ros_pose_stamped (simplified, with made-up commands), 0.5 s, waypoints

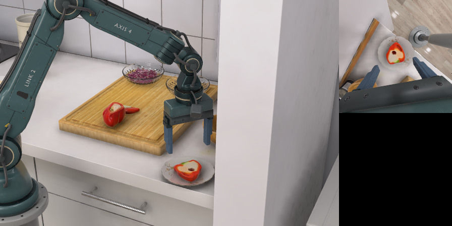R 288 -331 91, 0 0 -100, -77 64 0, 91. Camera -803 -840 799, 79 41 -46, 45 -89 -1
pose: {position: {x: 0.2878, y: -0.3306, z: 0.0911}, orientation: {x: 0.425, y: -0.905, z: 0.001, w: 0.002}}
gripper: {position: 0.0913}

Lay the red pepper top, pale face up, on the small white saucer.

pose: {position: {x: 0.2874, y: -0.3308, z: 0.1403}, orientation: {x: 0.425, y: -0.905, z: 0.000, w: 0.002}}
gripper: {position: 0.1097}
